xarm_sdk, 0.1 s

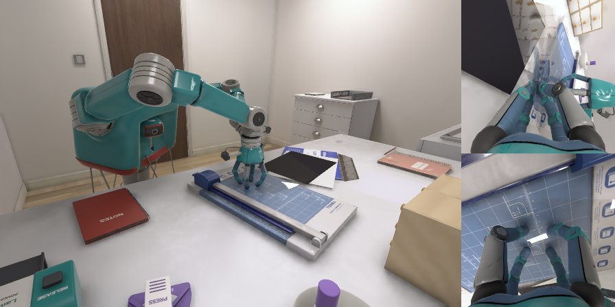R 562 -193 31, 0 1 -100, 7 100 1, 41, tips 0 -28 123, 27 0 123, 0 27 123, -26 0 123. L 577 -22 57, 53 -66 -54, 62 -13 78, 0, tips 0 5 123, 6 0 127, 0 -8 127, -6 0 124. Camera 656 -879 376, -21 92 -34, 97 23 1
right.set_servo_cartesian([561.9, -193.5, 30.6, 179.5, 0.1, 176.1])
right.set_gripper_position(277)
right.move_thumb(0.0, -27.5, 122.9)
right.move_index(27.2, 0.0, 123.0)
right.move_middle(0.0, 27.0, 123.3)
right.move_ring(-26.3, 0.0, 122.8)
left.set_servo_cartesian([576.9, -22.0, 56.7, 124.7, 19.5, 52.0])
left.set_gripper_position(0)
left.move_thumb(0.0, 4.8, 122.9)
left.move_index(6.0, 0.0, 127.0)
left.move_middle(0.0, -8.4, 127.1)
left.move_ring(-5.5, 0.0, 124.0)

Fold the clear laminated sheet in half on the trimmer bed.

right.set_servo_cartesian([561.6, -195.1, 25.4, 179.7, 0.2, 176.0])
right.set_gripper_position(278)
right.move_thumb(0.0, -28.6, 123.1)
right.move_index(30.7, 0.0, 124.2)
right.move_middle(0.0, 26.2, 123.3)
right.move_ring(-26.5, 0.0, 122.8)
left.set_servo_cartesian([574.6, -23.9, 61.8, 123.1, 12.0, 46.8])
left.move_thumb(0.0, -29.8, 89.0)
left.move_index(-42.4, 0.0, 65.2)
left.move_middle(0.0, 42.8, 65.0)
left.move_ring(37.7, 0.0, 69.8)
